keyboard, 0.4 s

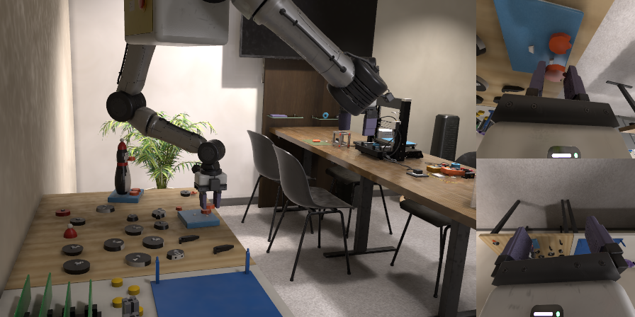R 358 187 1311, 0 100 0, 45 0 -89, 94. L -75 460 1381, -1 100 -1, 93 1 38, 34. Base. Camera 1323, 1 22 98, 100 -4 0

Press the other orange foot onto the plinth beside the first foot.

L> f21 w1 x34
